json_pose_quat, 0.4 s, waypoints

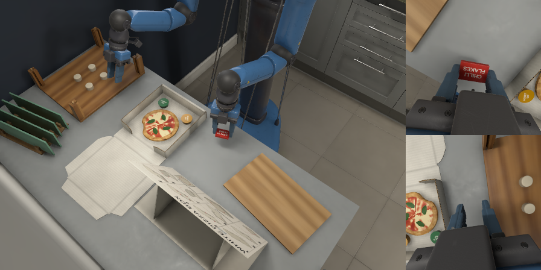R 556 -250 146, 40 1 -92, 2 -100 0, 32. L 455 205 87, 15 8 -99, 40 -92 -1, 49. Base. Camera 1037 616 1109, -42 -37 -83, -65 76 -1
{"right": {"position": [0.556, -0.250, 0.146], "rotation": [0.004, -0.979, -0.010, -0.205], "gripper": 0.032}, "left": {"position": [0.455, 0.205, 0.087], "rotation": [0.022, -0.975, -0.203, -0.083], "gripper": 0.049}, "base": [0.000, 0.000, 0.000]}

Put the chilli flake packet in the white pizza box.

{"left": {"position": [0.453, 0.054, 0.088], "rotation": [0.007, -0.992, -0.087, -0.087], "gripper": 0.046}}
